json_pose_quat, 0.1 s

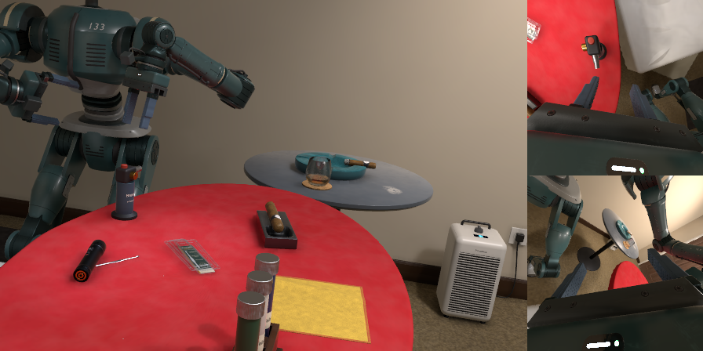R 367 90 207, -79 56 -24, 9 49 87, 110. L 455 319 205, 23 -14 -96, -54 -84 -1, 56. Camera 1732 812 482, -95 -13 -27, -16 98 10
{"right": {"position": [0.367, 0.090, 0.207], "rotation": [0.402, 0.190, -0.764, -0.468], "gripper": 0.110}, "left": {"position": [0.455, 0.319, 0.205], "rotation": [0.034, 0.951, -0.278, 0.130], "gripper": 0.056}}

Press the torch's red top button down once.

{"right": {"position": [0.367, 0.090, 0.208], "rotation": [0.403, 0.191, -0.763, -0.468]}, "left": {"position": [0.438, 0.317, 0.217], "rotation": [0.036, 0.952, -0.278, 0.124], "gripper": 0.096}}
